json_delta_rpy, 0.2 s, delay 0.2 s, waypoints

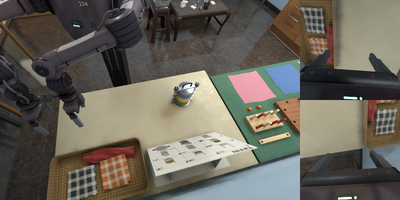R 557 -119 217, 19 7 -98, 92 34 20, 110. L 505 22 216, 20 7 -98, -92 -33 -21, 110. Base. Camera 754 378 844, -50 -5 -86, -11 99 1

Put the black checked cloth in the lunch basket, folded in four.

{"done": true}
